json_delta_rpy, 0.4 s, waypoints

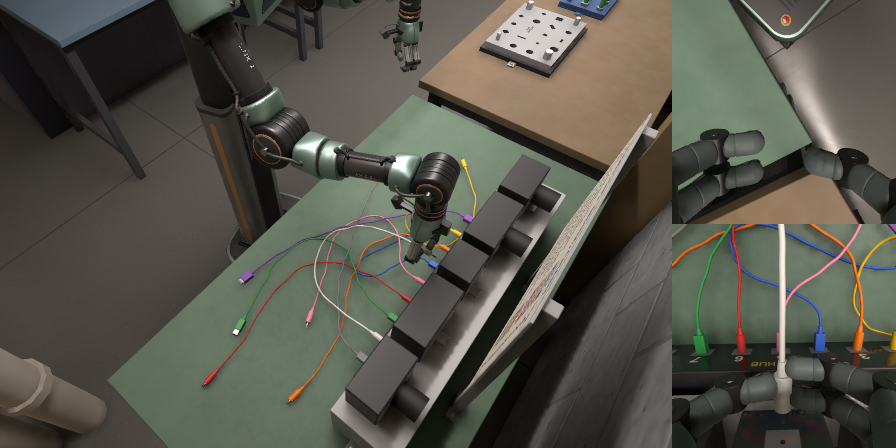R 559 -319 158, 4 2 -100, 24 97 3, 5, tips 0 -12 128, 12 8 130, -12 10 130. L 332 280 172, 0 0 -100, -64 77 0, 26, tips 0 22 130, 12 -21 130, -12 -21 130. Base. Camera 581 -833 954, -23 52 -82, 93 38 -2

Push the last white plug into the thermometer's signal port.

{"right": {"position": {"x": 1.6, "y": -0.4, "z": 0.0}, "rotation": {"roll": -0.1, "pitch": -0.1, "yaw": 0.0}, "grip": 0.00, "thumb": {"thumb_x": 0.0, "thumb_y": 12.0, "thumb_z": -7.3}, "index": {"index_x": 0.0, "index_y": -10.9, "index_z": -6.5}, "middle": {"middle_x": 0.0, "middle_y": -12.9, "middle_z": -7.4}}, "left": {"position": {"x": 0.0, "y": 0.1, "z": -0.1}, "rotation": {"roll": 0.0, "pitch": 0.1, "yaw": 0.0}, "thumb": {"thumb_x": 0.0, "thumb_y": -0.8, "thumb_z": 0.0}, "index": {"index_x": 0.0, "index_y": -0.5, "index_z": -0.3}, "middle": {"middle_x": 0.0, "middle_y": -0.4, "middle_z": -0.1}}, "base": {"forward": 0.0, "left": 0.1, "turn_left": 0.0}}
